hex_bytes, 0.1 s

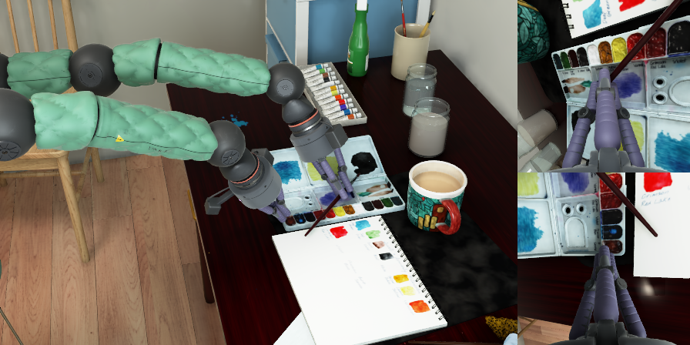R 26 869 1032, 41 87 29, 65 -6 -76, 2. L 147 864 1095, 46 85 -24, -82 31 -49, 14. Camera 895, -1 60 80, 100 2 0

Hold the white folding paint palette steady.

800800800800800800FFF7FB802807802813807C43
